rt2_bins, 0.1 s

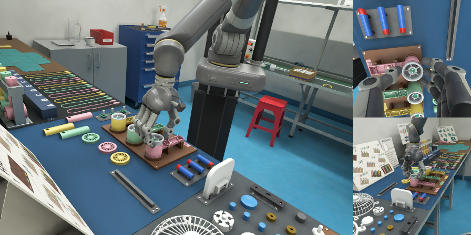R 486 -186 89, 5 -3 -100, 71 -70 5, 52, tips 0 -37 176, 30 32 178, 0 38 178, -30 32 177. Base. Camera 1206 -52 502, -90 -10 -42, -16 98 12

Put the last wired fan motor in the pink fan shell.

0 128 128 127 128 127 144 194 128 128 128 128 128 128 128 128 128 128 128 128 128 128 128
